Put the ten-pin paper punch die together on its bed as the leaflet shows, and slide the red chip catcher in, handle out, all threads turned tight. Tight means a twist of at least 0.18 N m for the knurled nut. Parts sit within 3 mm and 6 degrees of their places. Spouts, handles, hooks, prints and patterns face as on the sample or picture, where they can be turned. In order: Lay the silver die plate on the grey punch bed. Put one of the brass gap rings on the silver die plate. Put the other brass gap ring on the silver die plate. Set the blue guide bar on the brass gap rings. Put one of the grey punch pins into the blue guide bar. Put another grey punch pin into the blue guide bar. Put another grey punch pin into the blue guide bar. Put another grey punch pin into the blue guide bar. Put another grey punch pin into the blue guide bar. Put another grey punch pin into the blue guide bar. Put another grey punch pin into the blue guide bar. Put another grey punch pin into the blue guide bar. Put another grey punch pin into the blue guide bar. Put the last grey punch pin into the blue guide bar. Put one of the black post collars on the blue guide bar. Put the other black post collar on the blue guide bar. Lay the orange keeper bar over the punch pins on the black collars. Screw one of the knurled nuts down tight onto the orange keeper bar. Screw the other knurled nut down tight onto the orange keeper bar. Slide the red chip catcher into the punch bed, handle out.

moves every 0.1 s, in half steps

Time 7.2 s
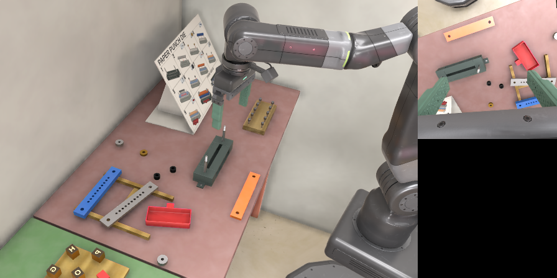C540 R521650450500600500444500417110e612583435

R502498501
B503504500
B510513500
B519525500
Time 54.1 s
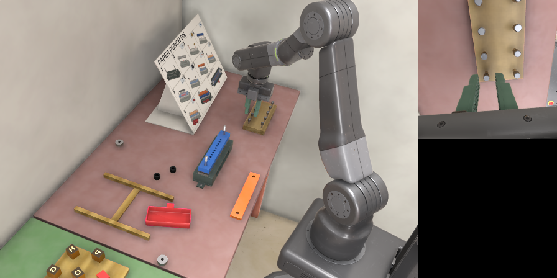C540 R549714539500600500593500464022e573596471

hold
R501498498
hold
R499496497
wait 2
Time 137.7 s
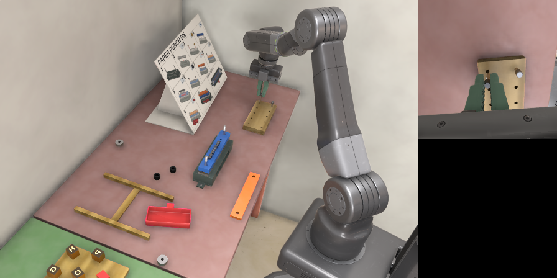C540 R561712571500600500593500464008e575608491

R486398474
R476404453
R465420432
R458434421
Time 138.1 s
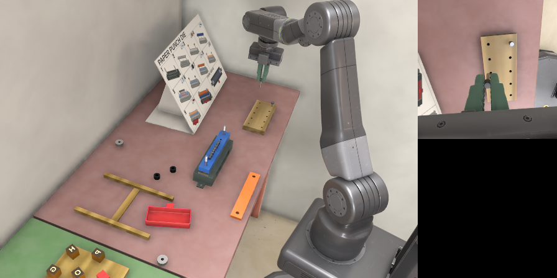C540 R557694564500600500593500464008e577598479

R453450411
R451462406
R448474403
R448484401
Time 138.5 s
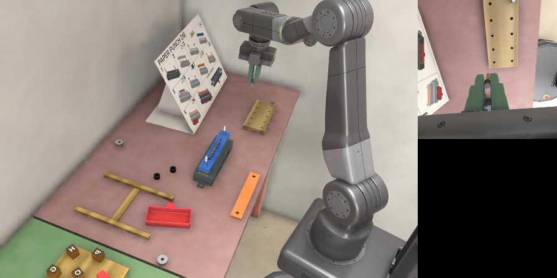C540 R547685546500600500593500464008e577590463

R447496400
R447504400
R448514401
R450522403
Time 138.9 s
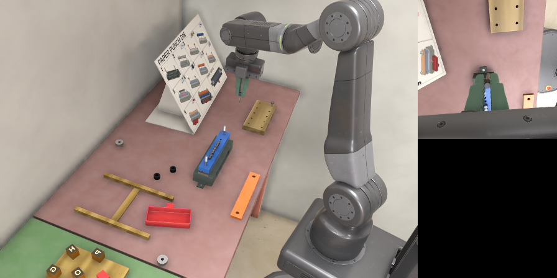C540 R535685525500600500593500464008e578586451

R451534406
R453544411
R458556421
R464564434
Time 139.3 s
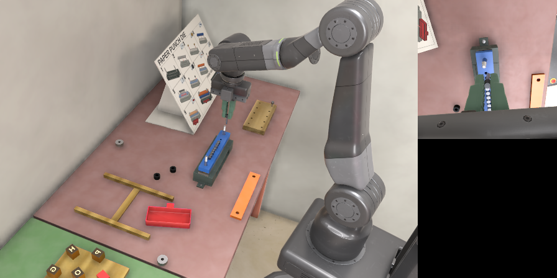C540 R524695503500600500593500464008e575585445

R478558460
R493544485
R501522496
R503506499
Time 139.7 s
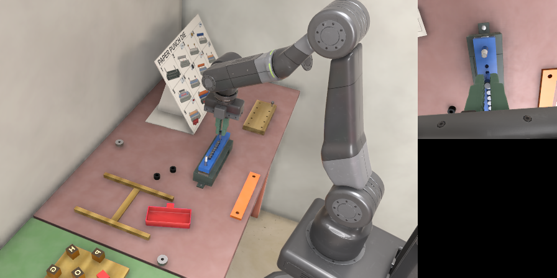C540 R521704498500600500593500464008e570587446

hold
hold
hold
hold
R502500501
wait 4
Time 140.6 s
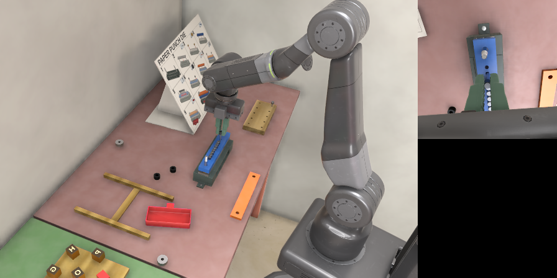C540 R521705498500600500593500464008e570587446

R500502500
R500506500
R500510500
R501510498
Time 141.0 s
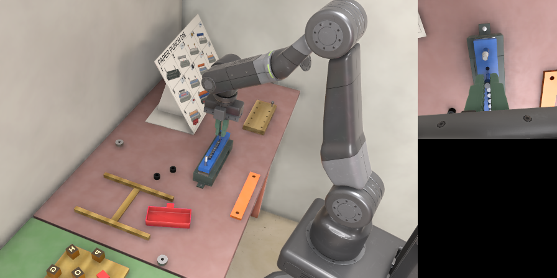C540 R521706498500600500593500464008e569588447

R501510498
R501516498
R501500498
hold
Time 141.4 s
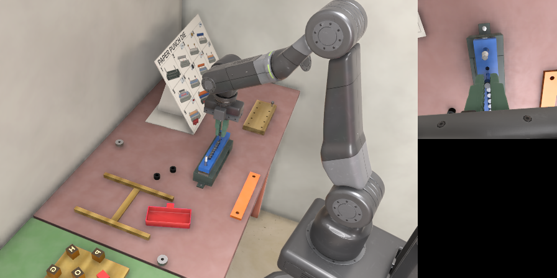C540 R521706498500600500593500464008e569588447

hold
hold
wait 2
R503494499
R503492499
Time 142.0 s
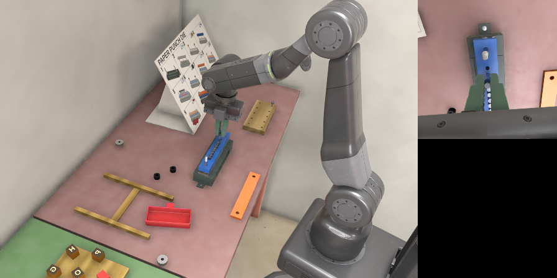C540 R521706498500600500593500464008e569588446

hold
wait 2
R500498500
hold
R500502500
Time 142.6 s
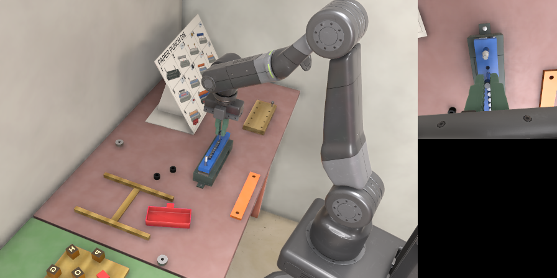C540 R521705498500600500593500464008e569587446

R503506499
R503510499
R503510499
R502512501
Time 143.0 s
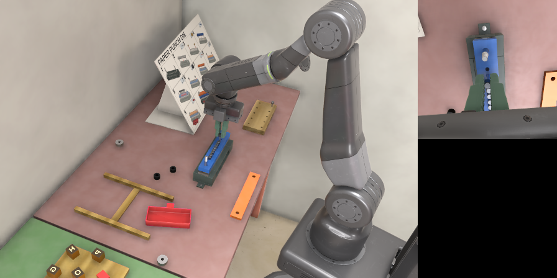C540 R521707498500600500593500464008e568588447

R502512501
R502512501
R503510499
R503510499
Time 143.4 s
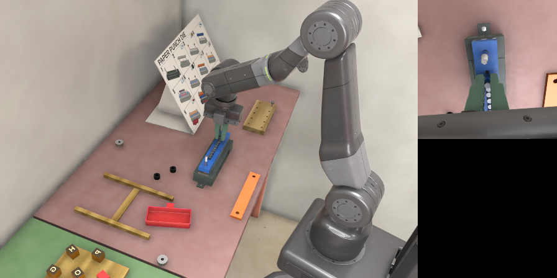C540 R521710498500600500593500464008e567589448

R503510499
R503510499
R503510499
hold
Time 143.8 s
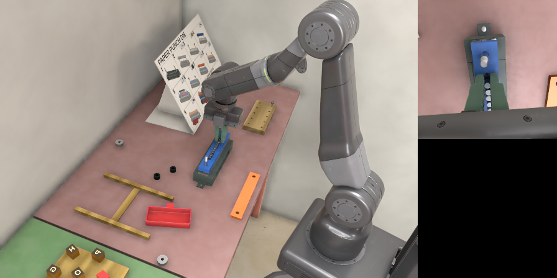C540 R521712498500600500593500464008e566589449

hold
hold
R503500499500500500514
hold
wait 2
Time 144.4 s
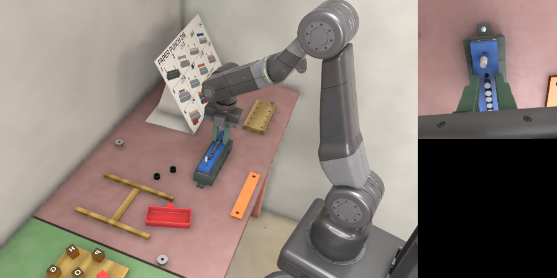C540 R521712498500600500593500464022e566589449

hold
hold
R500490500
R500474500
R505454504
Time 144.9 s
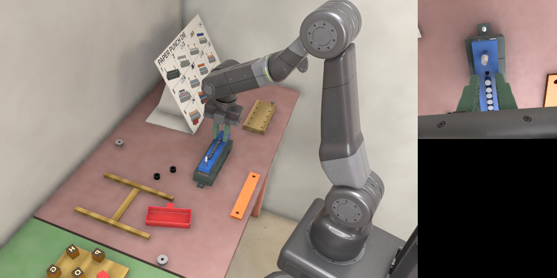C540 R521709498500600500593500464022e567589448

R511436510
R527440531
R547462559
R560486581
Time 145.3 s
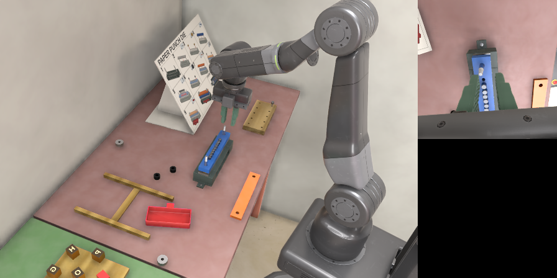C540 R528699507500600500593500464022e574586447

R565500585
R567510586
R567516586
R565518585
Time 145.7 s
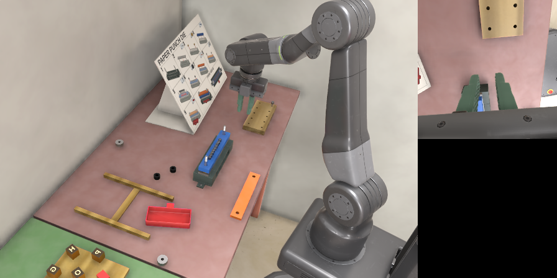C540 R542701526499600499593500464022e575589457

R565520585
R566522583
R566522583
R564524582
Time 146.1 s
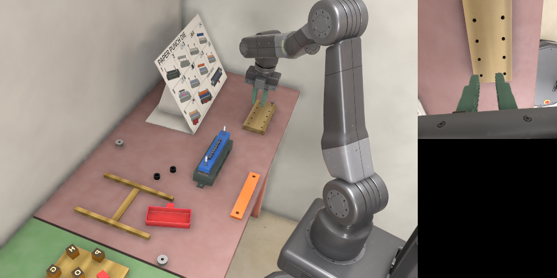C540 R556706545499600499593500464022e577594470

R564524582
R562524582
R561524579
R553522566503500499500
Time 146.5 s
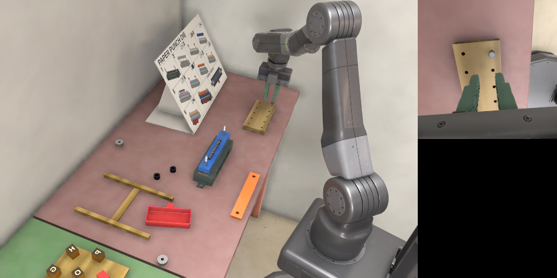C540 R567711560499600499593500464022e580601484

R537514545
R519506524
R507500509
hold
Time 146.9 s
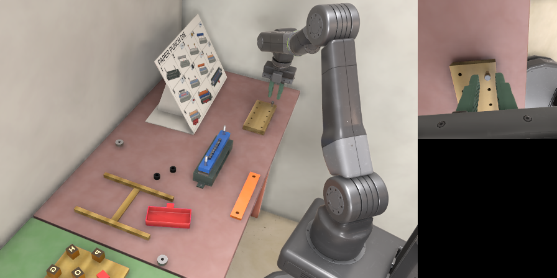C540 R572714568500600500593500464022e581605490

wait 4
R499498496
hold
hold
hold
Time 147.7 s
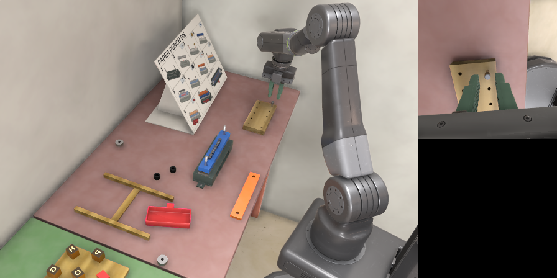C540 R572713567500600500593500464022e581605489

R499506496
R499516496
R499524496
R499526496
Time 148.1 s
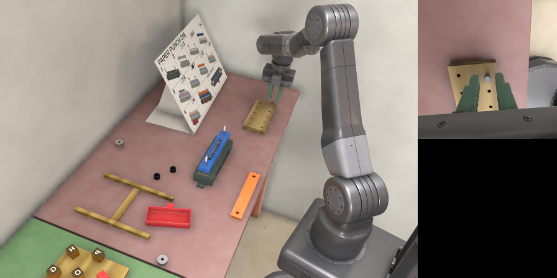C540 R572717567500600500593500464022e581606491

R499522496
R499514497
hold
hold
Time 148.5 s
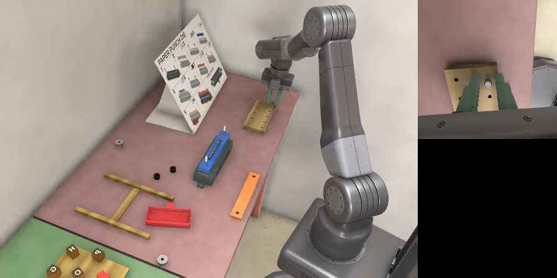C540 R572720567500600500593500464022e580607492

R501498498500500500478
hold
hold
hold
hold
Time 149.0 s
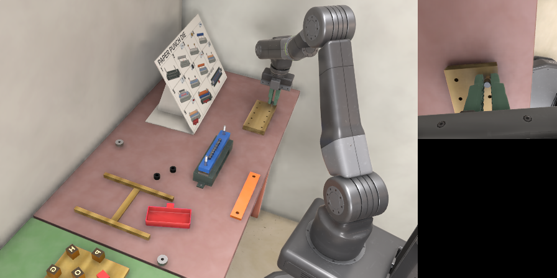C540 R572720567500600500593500464008e580607492

hold
R501494496
R501482496
R501466498
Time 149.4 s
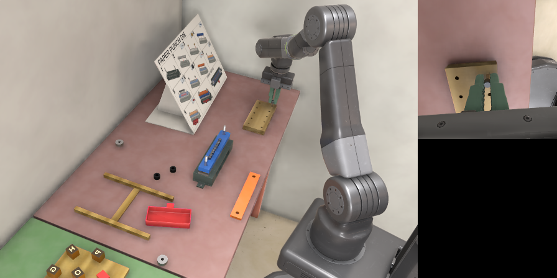C540 R572719567500600500593500464008e580606491

R501450498
R496442492
R482448472
R464458451
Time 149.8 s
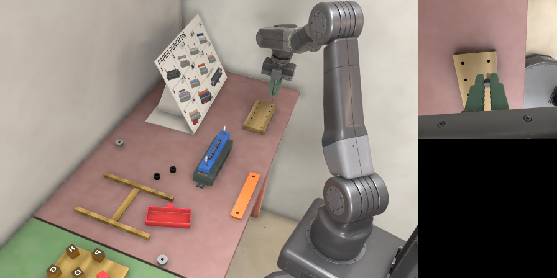C540 R569708563500600500593500464008e581602486

R450462433
R441462422
R439464416
R439466416
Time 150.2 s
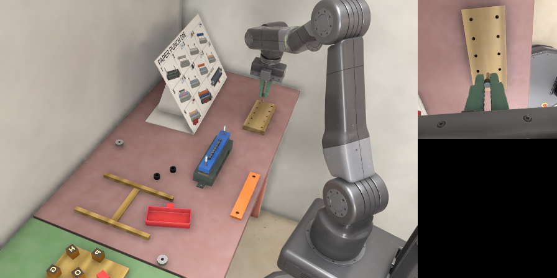C540 R559701549500600500593500464008e579594472

R439468416
R437470414
R437470414
R437472416
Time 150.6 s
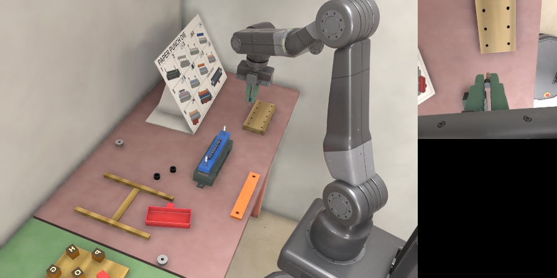C540 R543694529500600501593500464008e578588458

R439472416
R437474416
R437478414
R439484416
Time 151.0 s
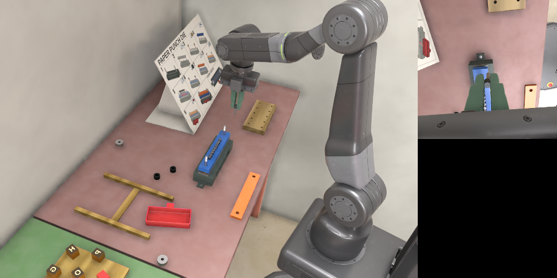C540 R530689511500600501593500464008e578585447

R444500425
R454518439
R473550463
R490572486
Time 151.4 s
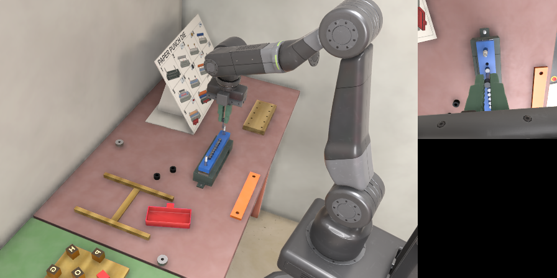C540 R522696500500600500593500464008e575585443

R500566500
R502546501
R503522499
hold
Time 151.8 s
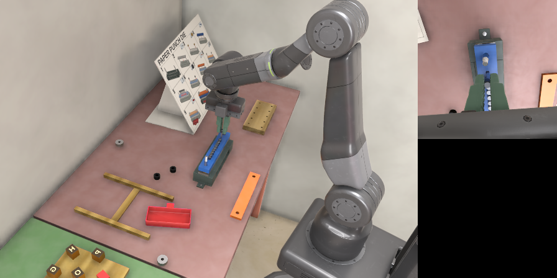C540 R522705500500600500593500464008e570587447

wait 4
R502498501
hold
hold
hold
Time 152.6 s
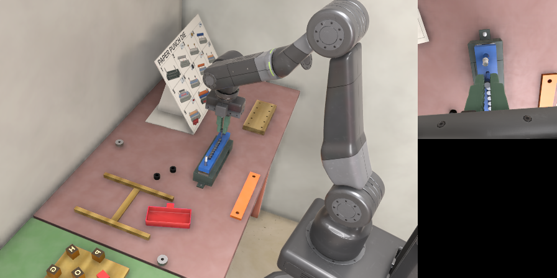C540 R522704501500600500593500464008e570587447

R501502498
R501504498
R501506498
R501508498
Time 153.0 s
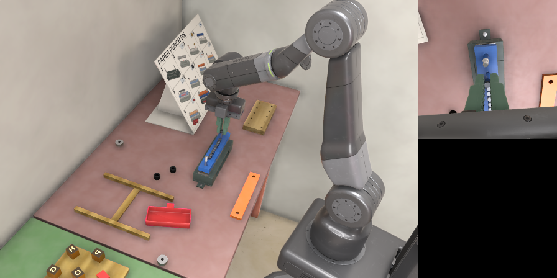C540 R522705501500600500593500464008e569588447

R501510498
R503512499
R503512499
R503510499
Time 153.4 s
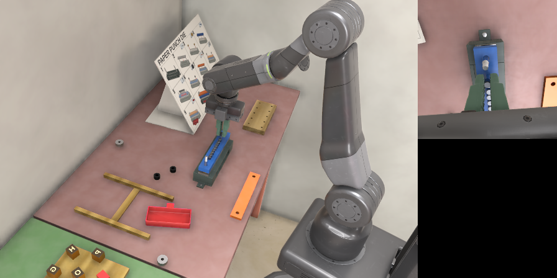C540 R522708501500600500593500464008e568588448

R503510499
R503510499
R503510499
R503510499
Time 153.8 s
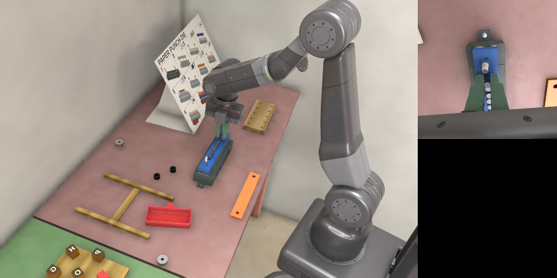C540 R522711501500600500593500464008e567589449

R503510499
R503510499
hold
R503502499
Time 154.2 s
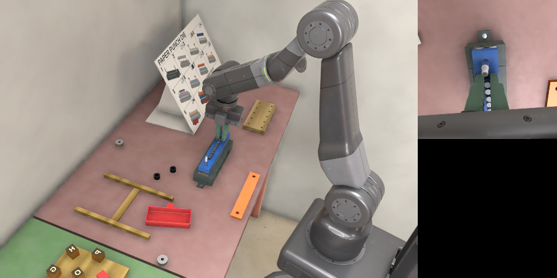C540 R522712501500600500593500464008e566590450

hold
hold
R503500499500500500514
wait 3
R500492500
